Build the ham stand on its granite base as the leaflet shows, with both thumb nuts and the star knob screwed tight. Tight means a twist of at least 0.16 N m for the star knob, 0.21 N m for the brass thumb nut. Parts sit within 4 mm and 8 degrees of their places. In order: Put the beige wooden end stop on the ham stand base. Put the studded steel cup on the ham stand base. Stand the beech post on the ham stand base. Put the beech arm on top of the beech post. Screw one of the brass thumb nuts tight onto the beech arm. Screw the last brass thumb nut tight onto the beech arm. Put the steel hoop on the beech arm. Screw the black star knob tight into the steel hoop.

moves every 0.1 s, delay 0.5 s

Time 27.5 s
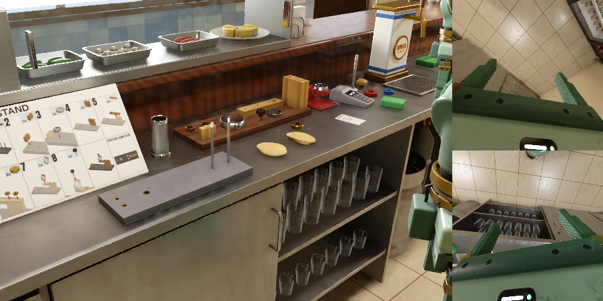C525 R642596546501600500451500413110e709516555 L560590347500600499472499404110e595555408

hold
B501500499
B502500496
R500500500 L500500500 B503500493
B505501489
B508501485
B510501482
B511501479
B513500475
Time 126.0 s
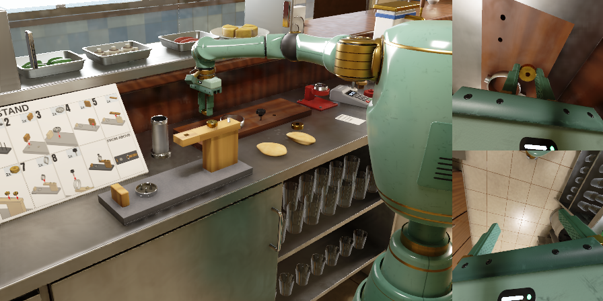C525 R737596586500600499407500538110e754515521 L480643625499600500430499572029e552582614

L512467457499448499500
L513466454499444499500e507487503
L514467453499443499500
L514467452499443498500
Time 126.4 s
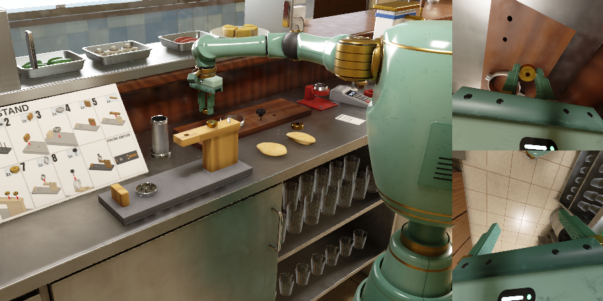C525 R737596586500600499407500538110e754515521 L481641623499600501422499563029e554581614

L514469450499443498500
L514471450499443499500
L514473449499442499500
L515478447499443499500
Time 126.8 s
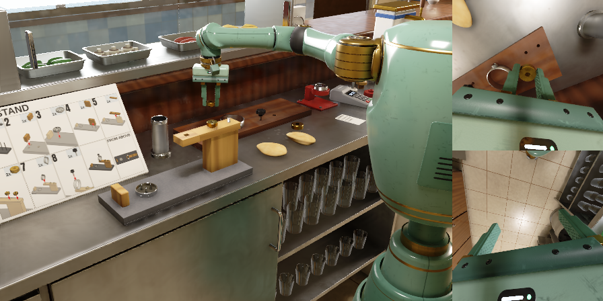C525 R737596586500600499407501538110e754515521 L486627605498600501400498493029e559576617

L515489447499444499500
L513501451499447499500
L509514467499458499500
L505522484499470500500
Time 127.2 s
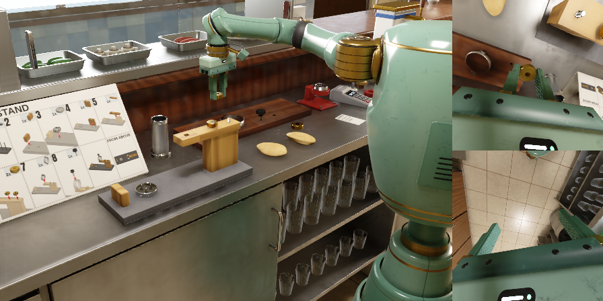C525 R737596586500600499407501538110e754515521 L493613584499600500441499419029e557573616

L502518494499484500500
L501509498500495500500
L500503500
hold
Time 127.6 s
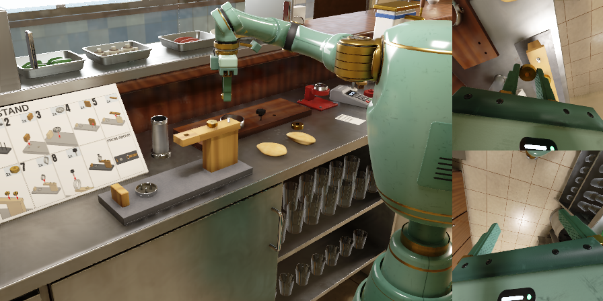C525 R737596586500600499407500538110e754515521 L500609563500600500521500402029e548575612

hold
hold
L500503500
L499506500
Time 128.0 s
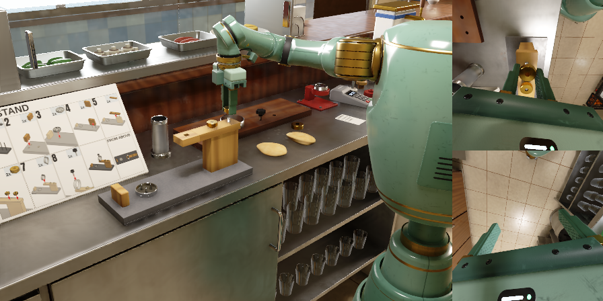C525 R737596586500600499407500538110e754515521 L501616558500600499547499412029e546585610

L499506500500500501500
L500506500
L501506500
L500505500e501501500
L500506499
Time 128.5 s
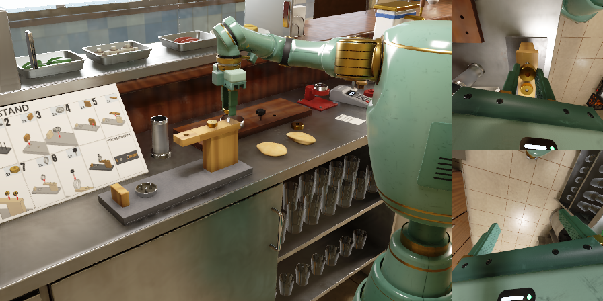C525 R737596586500600499407500538110e754515521 L501617559500600499547499412029e546586610

L500506499
hold
hold
hold
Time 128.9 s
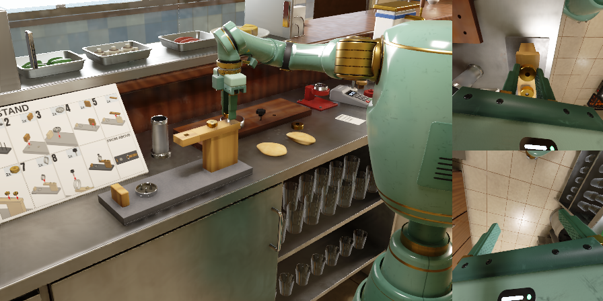C525 R737596586500600499407500538110e754515521 L501620559499600499547500412029e547589610

L500502500500523500500
L500502500500546500500
L500502500500554499500
L500502499500554499500
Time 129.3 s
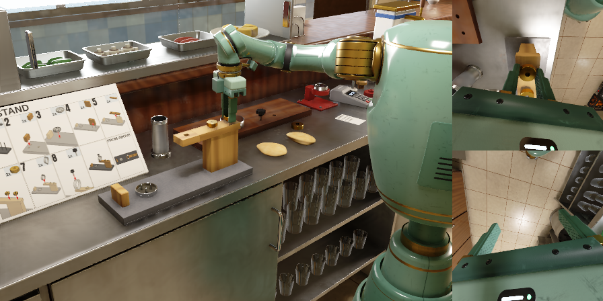C525 R737596586500600499407500538110e754515521 L501621559499600499547500412029e547590610

L500502499500554499500
L500502499500555499500
L500503499500555499500
L500503499499554499500
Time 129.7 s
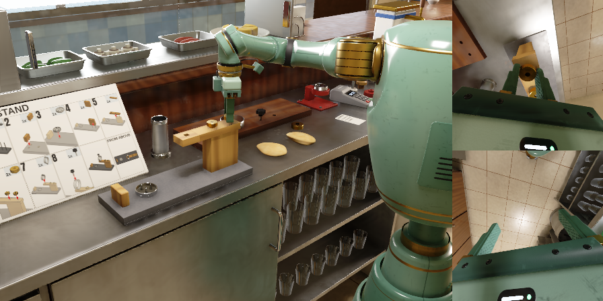C525 R737596586500600499407500538110e754515521 L501621559498600499505499400029e548586611

L500503499499555499500
L500503500500555499500
L500503500500555500500
L500503499500555500500
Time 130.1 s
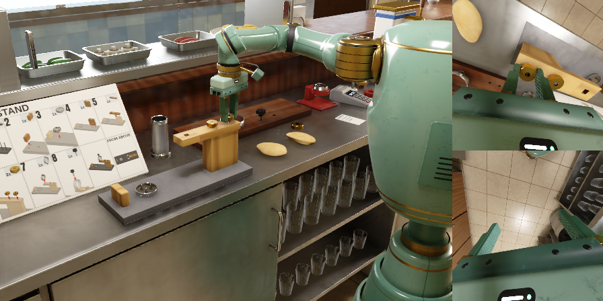C525 R737596586500600499407500538110e754515521 L501621559498600500430499428029e549575613

L500503500500555499500
L500503500499555499500
L500503500500554500500
L500503500500555500500
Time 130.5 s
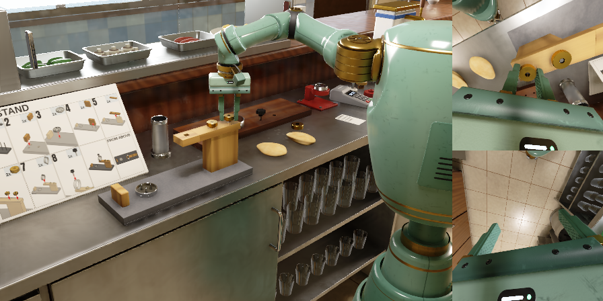C525 R737596586500600499407500538110e754515521 L501622558498600500400498502029e550564613

L500503500500555499500e498471488
L500503500500555499500
L500503500500555499500
L500503500500555499500
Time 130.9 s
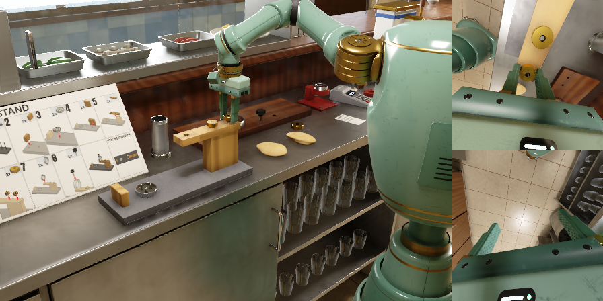C525 R737596586500600499407500538110e754515521 L501622558498600499433499575029e550553611

L500503500500555500500
L500503500500555500500
L500503500499555500500
L500503500499554500500
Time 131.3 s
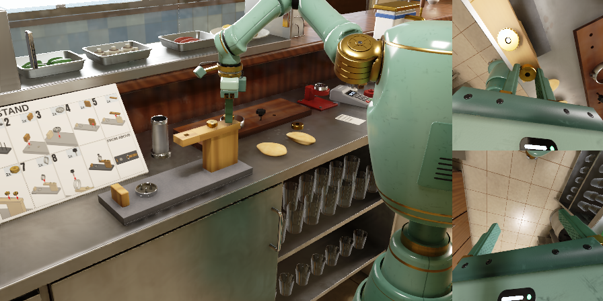C525 R737596586500600499407500538110e754516521 L501622558498600500510500600029e550541606

L501503500499555499500
L501502500500553499500
L501502500500546499500
L500502500500535500500
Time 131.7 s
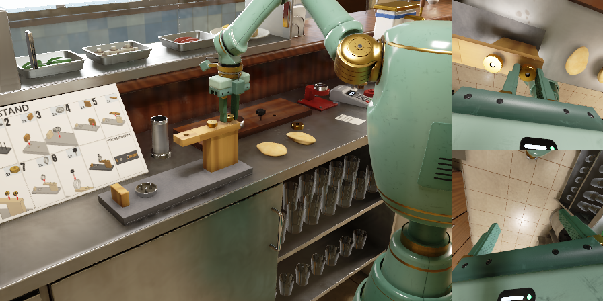C525 R737596586500600499407500538110e754515521 L501622558498600500580501561029e549530598

L500502500500520500500
hold
hold
L500502500500501499521
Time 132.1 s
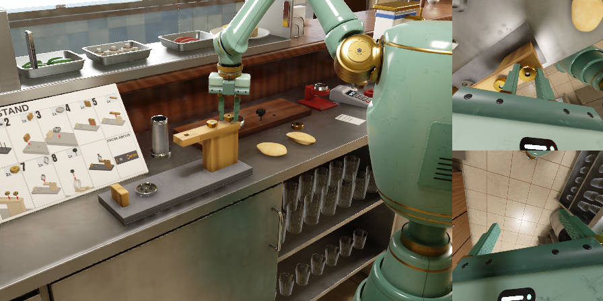C525 R737596586500600499407500538110e754516521 L501623558499600500599501486029e548519588

hold
L500502500
hold
L500499500500496500500
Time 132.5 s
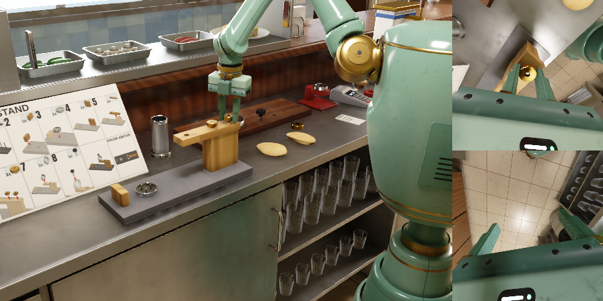C525 R737596586500600499407500538110e754516521 L501623558499600500592501462029e547516582

L500499500500476500500
L500500500500455500500
L500500500501446500500
L500499500501445501500
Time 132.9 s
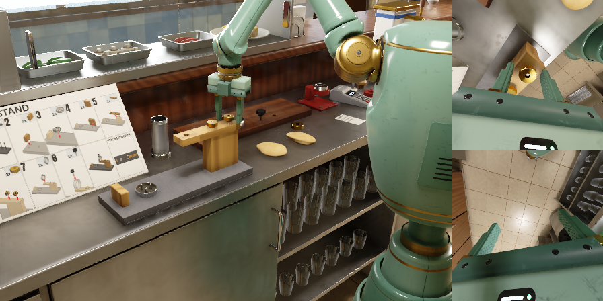C525 R737596586500600499407500538110e754516521 L501623558500600500592500461050e546516582

L500499499500445500500
L500500499500445500500
L499500499500445500500
L500500500501445500500
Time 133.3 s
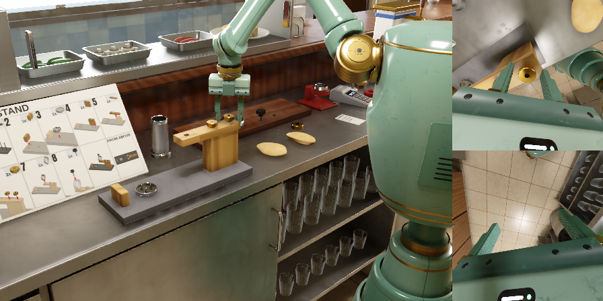C525 R737596586500600499407500538110e754515521 L501623558499600500600501506050e547520588

L500499500501445500500
L500499499500445500500
L500500499500445500500
L500500500500445500500
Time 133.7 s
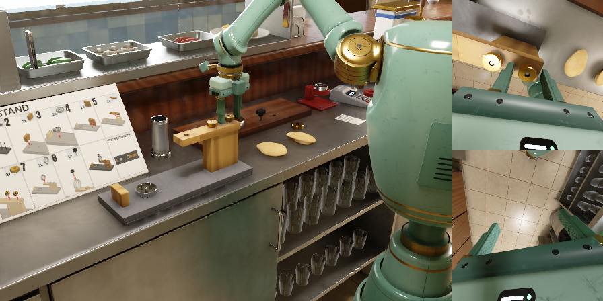C525 R737596586500600499407500538110e754515521 L501623558499600500561501579050e549530599

L500499500500445500500
L500499499501445500500
L500500499501445500500
L500500500500445500500
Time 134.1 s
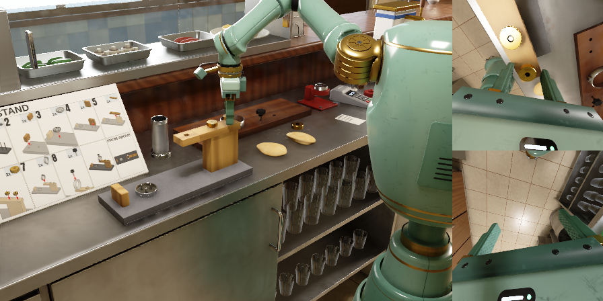C525 R737596586500600499407500538110e754515521 L501622558499600500482500598050e550542607

L500499500500445500500
L500499500501445500500
L500500499501445500500
L500500499501445500500
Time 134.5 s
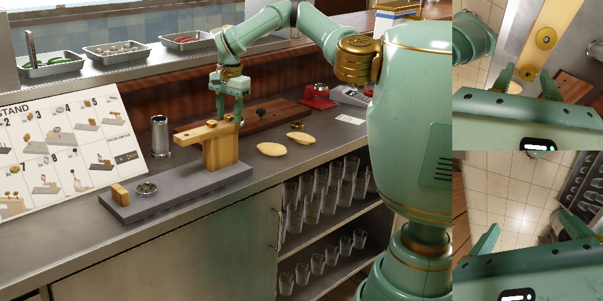C525 R737596586500600499407500538110e754515521 L501622558498600500414499551050e550555611

L500500499500445499500
L500500499500445499500
L499500500501445500500
L500500500501445500500
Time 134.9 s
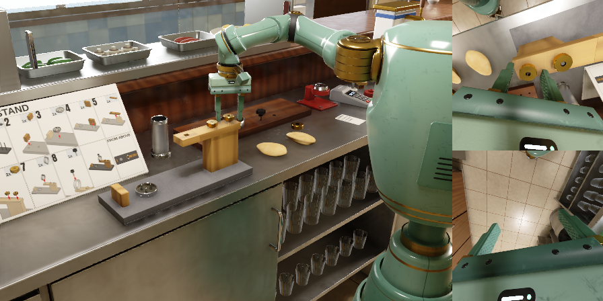C525 R737596586500600499407500538110e754516521 L501622559498600499405498470050e550567613

L500500499500444500500
L500499499500446500500
L500499500500455500500
L500500500500465500466e498507497
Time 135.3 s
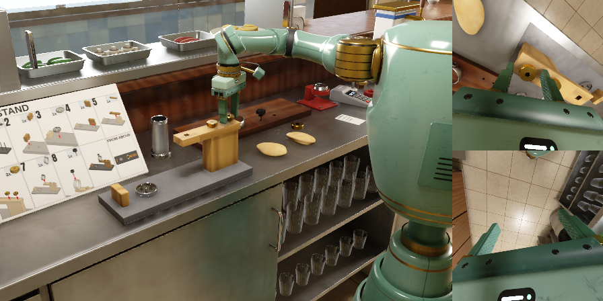C525 R737596586500600499407500538110e754516521 L501622559499600499459499409050e549579613

L500500499501481500500
L500500499501494500500
hold
L500499500500504500500
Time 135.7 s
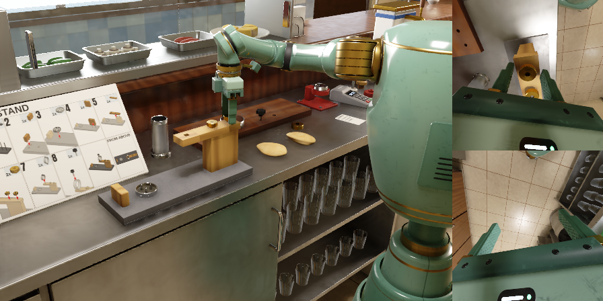C525 R737596586500600499407500538110e754516521 L501621559499600499539500408050e548589610

L500500500500524500500
L500500500500546500500
L500500500500555500500
L500500500500557500500
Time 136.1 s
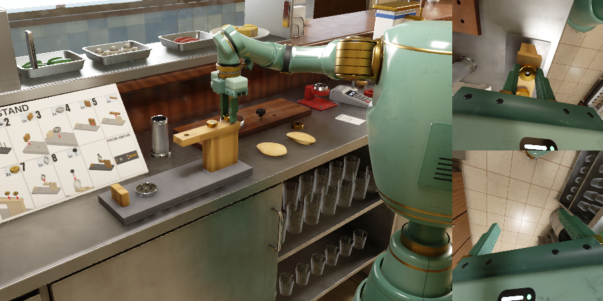C525 R737596586500600499407500538110e754516521 L501622559499600500561500421029e547591610

L500500500500557499500
L500500500500557499500
L500500500500557499500
L500500500500557499500
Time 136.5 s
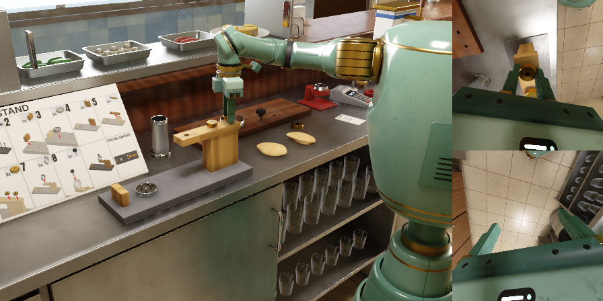C525 R737596586500600499407500538110e754516521 L501622559499600499519500402029e548588611

L500500500500557500500
L500500500500557500500
L500500500500557499500e502467497
L500500500500556500500
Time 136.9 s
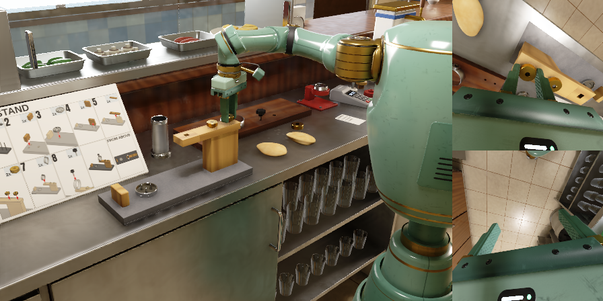C525 R737596586500600499407500538110e754516521 L501622559499600500438499421029e549577613

L500500500500556500500
L500500500500556499500
L500500500500556500500
L500500500500556500500
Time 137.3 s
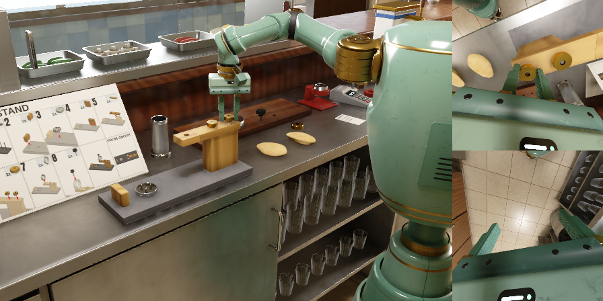C525 R737596586500600499407500538110e754516521 L501622559499600500400499496029e550565613

L500500500500556499500
L500500500500556500500
L500500500500556500500
L500500500499556500500
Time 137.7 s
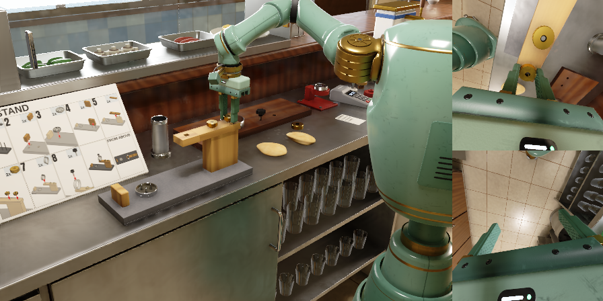C525 R737596586500600499407500538110e754515521 L501622558499600500432499573029e550552610

L500500500499556500500
L500500500500557500500e497471476
L500500500500557500500
L500500500499556500500
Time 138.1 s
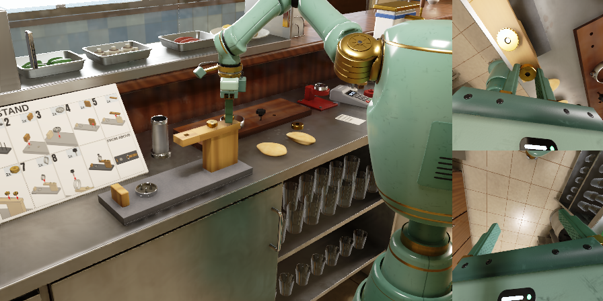C525 R737596586500600499407500538110e754515521 L501622558499600500511500599029e550540605

L500500500499556500500
L500500500500555500500
L500500500500546500500
L500500500500535500500
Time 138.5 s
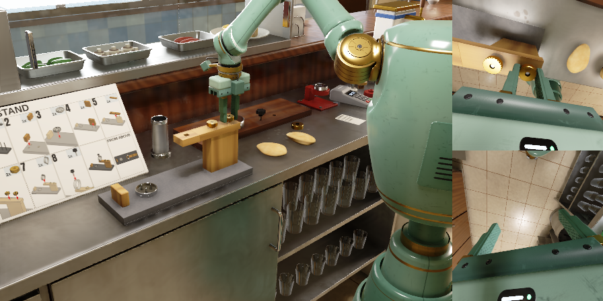C525 R737596586500600499407500538110e754515521 L501622558499600500583501556029e549528597

L500500500500520500500
hold
hold
L500500500500500500521
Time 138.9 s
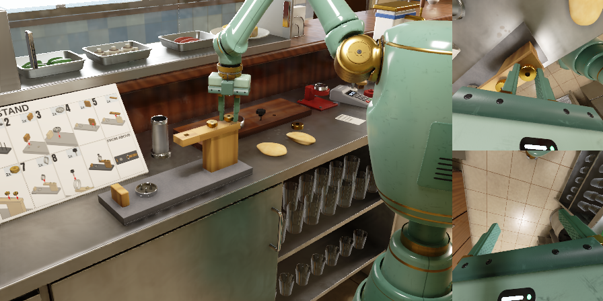C525 R737596586500600499407500538110e754516521 L501623558499600500597501477029e547517585

hold
hold
hold
L500500499500495500500
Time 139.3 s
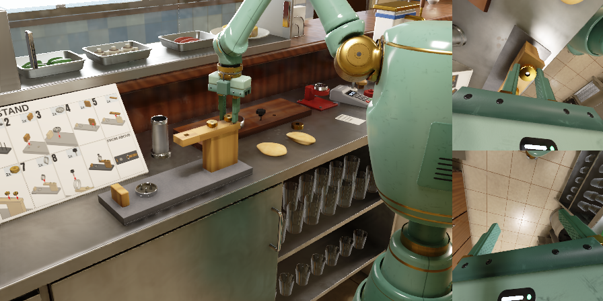C525 R737596586500600499407500538110e754516521 L501623558499600500588501453029e546514579

L500500499500476500500
L501500500501456500500
L500500501501447500500
L500500500500445500500
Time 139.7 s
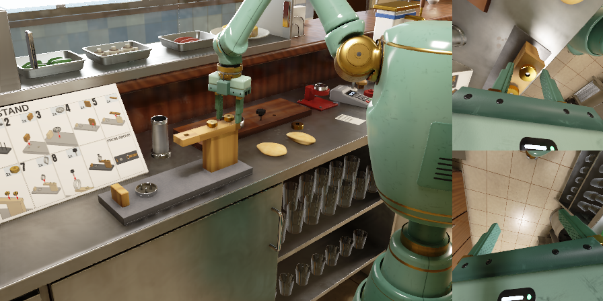C525 R737596586500600499407500538110e754516521 L501623558499600500588501453050e546514579

L500500499500445500500
L500499500501445500500
L500499500501444500500
L500500500500445500500
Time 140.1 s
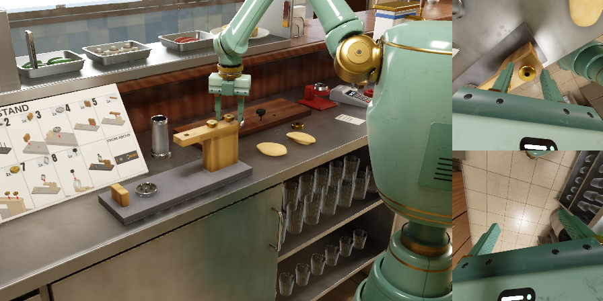C525 R737596586500600499407500538110e754516521 L501623558499600500600501497050e547517584

L500500500500445500500
L500500499501445500500
L500500499501445500500
L500500499500445500500
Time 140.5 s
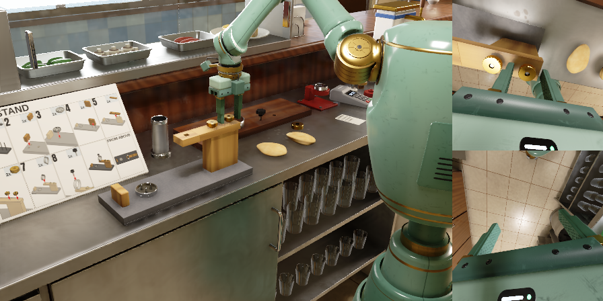C525 R737596586500600499407500538110e754516521 L501622558499600500568501573050e549527597

L500500500500445500500
L500500500500444500500
L500500500501445500500
L500500499501445500500
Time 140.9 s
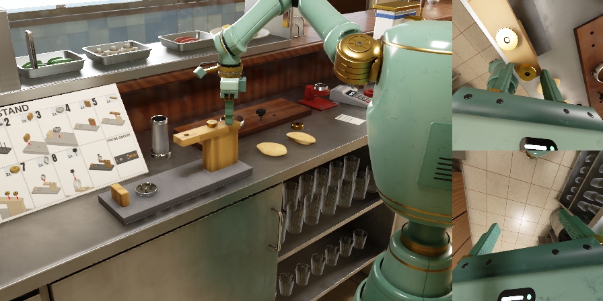C525 R737596586500600499407500538110e754516521 L501622558499600500490500600050e550539605

L500500499500444500500
L499500499500445500500
L499500500501445500500
L500499500501445500500
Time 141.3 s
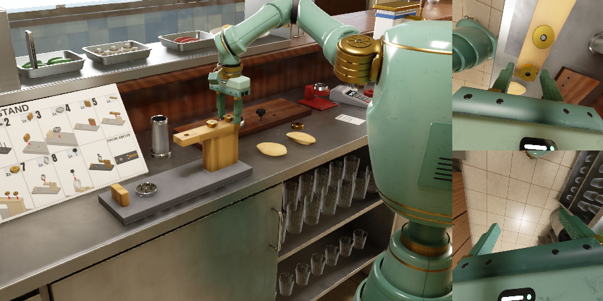C525 R737596586500600499407500538110e754516521 L501622559499600499419499559050e551552611

L500499499500445499500
L500500499500445500500
L500500500501444500500
L500500500501445500500
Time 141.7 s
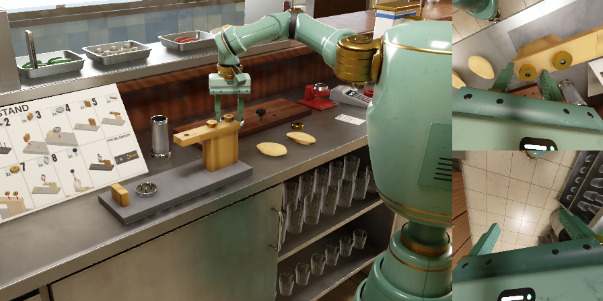C525 R737596586500600499407500538110e754516521 L501622559498600499402498478050e550564613

L500500499500445500500
L500500499500447500500
L500500500501455500500
L500499500501465500466
